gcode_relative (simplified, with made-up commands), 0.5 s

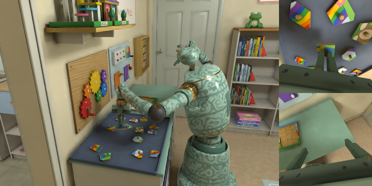R 391 -397 298, 56 0 -83, 0 -100 0, 110. L 481 500 81, -9 30 -95, -96 -29 0, 9. Base. Camera -98 1433 686, 41 -85 -34, -90 -43 -1

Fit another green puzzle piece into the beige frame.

T2 G91 G1 X-3.8 Y-120.9 Z-2.0 A-0.2 B0.2 C12.0 S0.2
